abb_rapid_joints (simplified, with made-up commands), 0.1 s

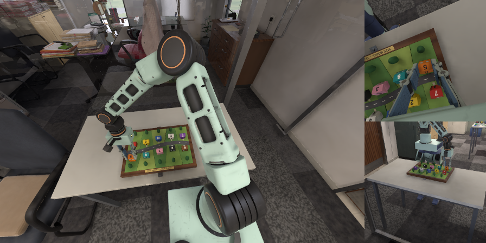R joints -13 49 47 105 -34 50 -100, 311 361 786, -17 0 -99, 8 100 -1, 33. Torso joints 281. Base. Camera -4 126 1413, 63 -8 -77, -12 -99 0
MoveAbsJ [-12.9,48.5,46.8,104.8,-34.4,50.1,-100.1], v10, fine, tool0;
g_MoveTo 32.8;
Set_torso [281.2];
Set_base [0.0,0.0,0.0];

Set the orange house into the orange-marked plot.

MoveAbsJ [-13.2,48.4,46.4,104.8,-34.8,49.8,-99.8], v20, fine, tool0;
g_MoveTo 24.0;
Set_base [0.0,0.2,0.0];
